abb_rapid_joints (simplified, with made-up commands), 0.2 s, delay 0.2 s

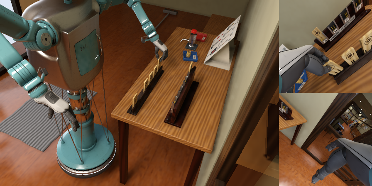R joints 18 142 -48 129 -34 9 155, 317 -470 1147, 0 0 -100, 100 0 0, 96, tips 15 -12 123, 21 106 124, 4 106 125. L joints 66 85 -95 116 35 -36 60, 409 404 943, 1 1 -100, -100 1 -1, 4, tips 15 -36 124, 24 -54 125, 6 -55 125. Torso joints 404. Base. Camera 786 -911 1810, -28 70 -65, 92 40 4
T_ROB_R: MoveAbsJ [17.8,141.9,-48.5,129.4,-33.7,9.0,155.1], v10, fine, tool0;
T_ROB_R: g_MoveTo 96.0;
T_ROB_R: Set_thumb [15.0,-12.0,123.1];
T_ROB_R: Set_index [21.2,105.6,124.3];
T_ROB_R: Set_middle [4.0,106.3,125.3];
T_ROB_L: MoveAbsJ [65.9,84.7,-95.1,115.8,35.3,-36.0,60.0], v10, fine, tool0;
T_ROB_L: g_MoveTo 3.6;
T_ROB_L: Set_thumb [15.0,-35.9,124.1];
T_ROB_L: Set_index [24.1,-53.8,125.2];
T_ROB_L: Set_middle [6.4,-55.2,124.6];
Set_torso [403.9];
Set_base [0.0,0.0,0.0];

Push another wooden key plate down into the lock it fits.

T_ROB_R: MoveAbsJ [17.7,141.9,-48.4,129.3,-33.7,9.0,155.1], v10, fine, tool0;
T_ROB_L: MoveAbsJ [73.7,85.1,-87.0,120.0,51.7,-48.3,48.9], v300, fine, tool0;
T_ROB_L: g_MoveTo 0.0;
T_ROB_L: Set_thumb [16.0,-45.7,121.1];
T_ROB_L: Set_index [22.0,-47.0,123.6];
T_ROB_L: Set_middle [6.0,-50.7,122.9];
